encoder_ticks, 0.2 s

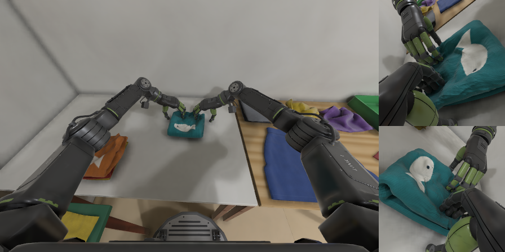R joints 72 25 -76 57 112 -60 -62, 593 -74 800, 3 14 -99, 16 98 14, 62, tips 15 8 124, 21 85 126, 4 85 125, -12 86 122, -28 88 109. L joints 69 17 -61 43 103 -73 -72, 608 78 800, 1 -14 -99, -7 99 -15, 63, tips 15 -8 124, 21 -85 125, 4 -85 125, -13 -86 122, -28 -88 110. Torso joints 331. Base. Camera 101 0 1297, 66 0 -75, 0 -100 0
2870,2335,1184,2699,3322,1365,1339,62,15,8,124,21,85,126,4,85,125,-12,86,122,-28,88,109,2836,2246,1357,2540,3217,1221,1230,63,15,-8,124,21,-85,125,4,-85,125,-13,-86,122,-28,-88,110,331,0,0,2048

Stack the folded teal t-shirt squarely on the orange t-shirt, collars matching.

2868,2333,1184,2695,3323,1365,1336,52,14,15,125,21,81,126,4,80,125,-12,81,122,-28,83,109,2835,2243,1357,2535,3217,1221,1227,52,15,-14,124,21,-79,125,4,-80,125,-13,-81,122,-28,-85,110,330,0,0,2048
